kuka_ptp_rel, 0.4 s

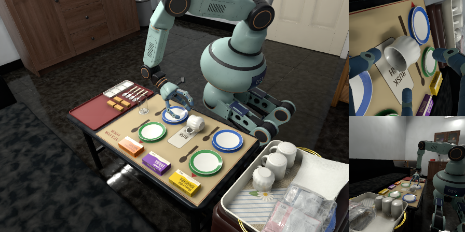R joints 124 75 97 54 75 -124, -122 -378 520, 83 0 -55, 36 -76 54, 84, tips 0 -50 147, 43 25 147, -43 26 147. Torso joints 23. Base. Camera 533 -1086 1240, -57 55 -62, 74 67 -8

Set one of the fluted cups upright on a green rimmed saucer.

PTP_REL {A1 1.55, A2 7.34, A3 -6.06, A4 1.64, A5 6.86, A6 0.83}
